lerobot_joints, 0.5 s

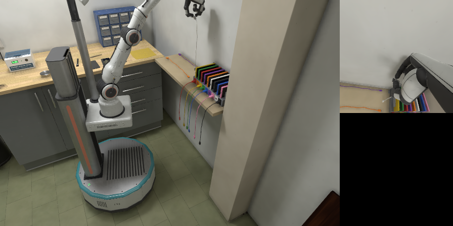R joints -22 27 26 -42 106 -10, 672 239 1312, 6 15 -99, 100 -3 6, 1, tips 23 51 156, 26 82 158, 9 64 89, -15 61 79, -31 59 72. Torso joints 392. Base. Camera 241 -1273 1728, 13 78 -61, 98 -18 -1
{"j1.pos": -21.5, "j2.pos": 26.9, "j3.pos": 25.7, "j4.pos": -41.5, "j5.pos": 105.5, "j6.pos": -10.3, "grip.pos": 1, "thumb_x.pos": 23.2, "thumb_y.pos": 51.1, "thumb_z.pos": 155.6, "index_x.pos": 25.9, "index_y.pos": 81.8, "index_z.pos": 157.7, "middle_x.pos": 9.1, "middle_y.pos": 64.4, "middle_z.pos": 88.8, "ring_x.pos": -14.8, "ring_y.pos": 61.4, "ring_z.pos": 79.4, "little_x.pos": -31.4, "little_y.pos": 59.4, "little_z.pos": 72.1, "t1.pos": 391.6, "forward.pos": 0.0, "left.pos": 0.0, "turn_left.pos": 0.0}

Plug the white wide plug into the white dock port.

{"j1.pos": -21.6, "j2.pos": 26.1, "j3.pos": 27.2, "j4.pos": -41.0, "j5.pos": 104.4, "j6.pos": -9.5, "grip.pos": 0, "thumb_x.pos": 25.2, "thumb_y.pos": 61.1, "thumb_z.pos": 150.6, "index_x.pos": 27.1, "index_y.pos": 73.0, "index_z.pos": 153.2, "middle_x.pos": 9.1, "middle_y.pos": 64.5, "middle_z.pos": 88.7, "ring_x.pos": -15.0, "ring_y.pos": 61.8, "ring_z.pos": 79.1, "little_x.pos": -30.7, "little_y.pos": 59.4, "little_z.pos": 71.9, "t1.pos": 391.6, "forward.pos": 0.1, "left.pos": 0.1, "turn_left.pos": 0.0}
